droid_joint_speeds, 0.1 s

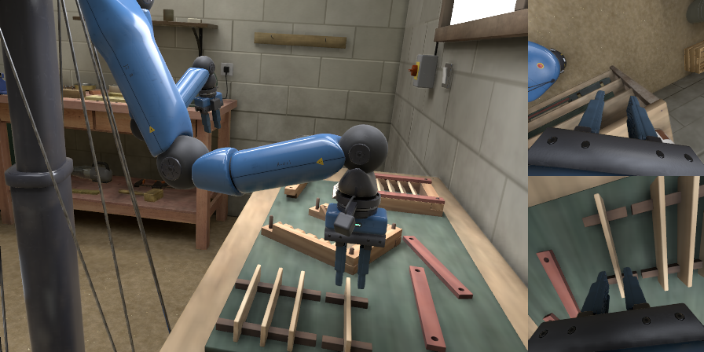R joints 29 21 87 0 -107 -96, 506 -451 1022, 3 -1 -100, -92 38 -3, 26. L joints 51 1 128 0 -114 -102, 314 502 1091, 16 19 -97, 76 60 25, 37. Torso joints 838. Base. Camera 240 -1047 1388, 17 94 -30, 99 -16 6

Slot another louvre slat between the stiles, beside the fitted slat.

[0.15, 0.17, -0.34, -0.02, -0.04, -0.24, 0.73, 0.00, 0.00, 0.00, 0.00, 0.00, 0.00, 0.60, 0.000, 0.000, 0.000, 0.00]
